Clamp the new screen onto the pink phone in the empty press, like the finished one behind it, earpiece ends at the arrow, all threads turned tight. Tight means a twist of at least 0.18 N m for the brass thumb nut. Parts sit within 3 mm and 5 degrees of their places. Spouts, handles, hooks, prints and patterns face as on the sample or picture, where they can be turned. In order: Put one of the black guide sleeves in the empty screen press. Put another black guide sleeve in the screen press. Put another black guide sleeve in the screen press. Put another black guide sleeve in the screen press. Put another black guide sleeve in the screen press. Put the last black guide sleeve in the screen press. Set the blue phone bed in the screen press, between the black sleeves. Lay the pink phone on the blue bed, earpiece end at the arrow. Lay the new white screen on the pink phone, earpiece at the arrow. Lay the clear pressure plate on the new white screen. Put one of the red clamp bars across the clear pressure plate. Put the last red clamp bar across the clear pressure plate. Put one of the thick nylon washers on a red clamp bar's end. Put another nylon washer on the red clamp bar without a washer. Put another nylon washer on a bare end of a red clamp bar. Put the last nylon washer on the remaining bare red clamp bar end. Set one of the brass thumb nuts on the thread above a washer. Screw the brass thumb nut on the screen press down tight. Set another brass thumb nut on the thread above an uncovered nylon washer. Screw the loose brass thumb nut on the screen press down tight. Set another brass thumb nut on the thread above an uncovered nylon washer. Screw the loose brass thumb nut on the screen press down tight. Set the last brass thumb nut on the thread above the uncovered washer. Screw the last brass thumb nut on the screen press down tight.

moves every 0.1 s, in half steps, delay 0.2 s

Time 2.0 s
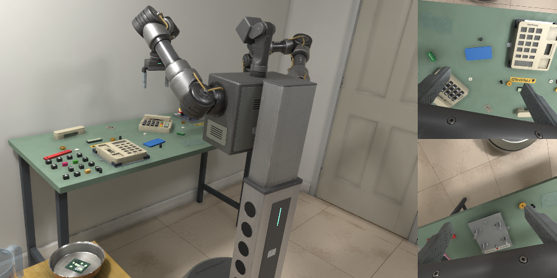C520 R564615711500600500419500441110e625535712 L448598669500600500419500441110e447522606

hold
R496504499500498500500 L498504496500504500500
R488510498500494500500e487494500 L494510488500512500500
R467526499500480500500e462490503 L482530468500532500500
R440548498500464500460e432500512 L468556441500560500500
R414572495500448500460e402520523 L455580415500584500500
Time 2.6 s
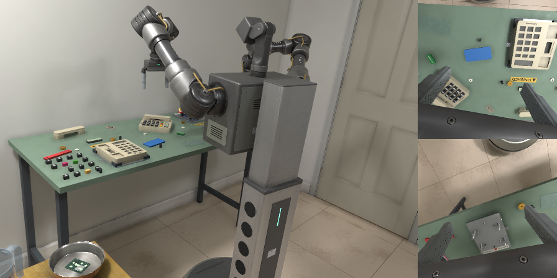C520 R562617711500600500423500436110e621534712 L447600667500600500414500449110e444522604

R397588494500436500460e382536525 L447594400500598500460
R389596495500430500460e373546521 L445600394500606500460e419546419
R389598495502430501460e372554512 L447600393498608499460e416566419
R391598494500432503463e373558505 L447600393498610499460e417580418
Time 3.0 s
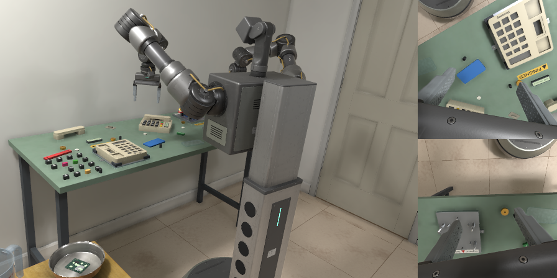C520 R543633710501600500454500411070e599540717 L438618648500600500400500509081e429528589

R393598493500432503500 L446600395500608500466e429580417
R407596494502442501500 L447600393500608500500e438584411
R428596496502454501500 L447600393500610500500e448586409
R454578499502470501500 L447594393499610502500e455588402
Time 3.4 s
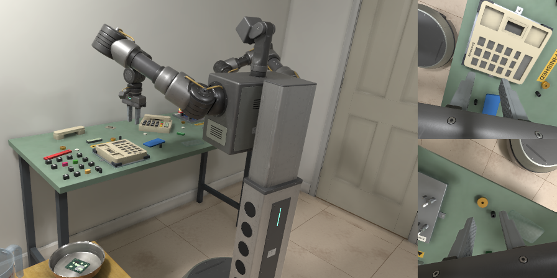C520 R522653709501600500497500400033e575552716 L427638627500600500433500575033e414544572

R479550501 L447584393499608502500e468580400
R494524501 L447564393499610502500
R502508501499500502500 L447540393500610500500
R503500500 L452530400500604500500e501548390
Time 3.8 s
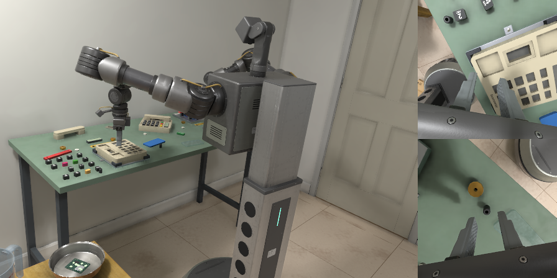C520 R516665709500600500511500401033e567560715 L416655606500600500502500600033e407560552

R503498500500500500500 L456538408500596500500
L464540430500574500500
L477534456499546502500
L491520480499522502500
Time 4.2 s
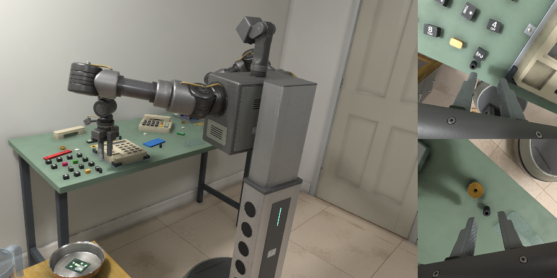C520 R516665709500600500511500401033e567560716 L407662588501600500561499579033e408569533

hold
hold
R500500500
hold
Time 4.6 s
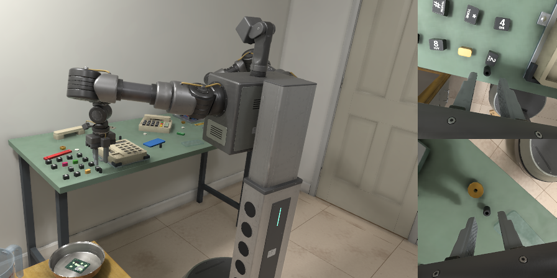C520 R517665709500600500511500401033e567560716 L406665585500600500569500573033e408570531

R500502500
R500510500
R502520501
R500528500
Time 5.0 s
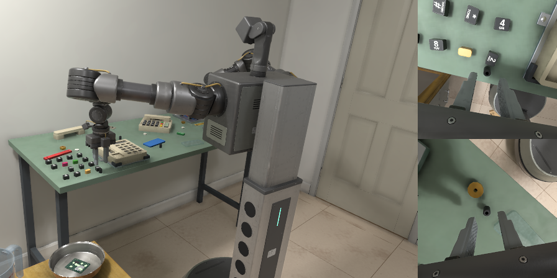C520 R516665709500600500511500401033e567561716 L406665585500600500569500573033e408570531

R499530502
R499530502
R500526500
R500518500
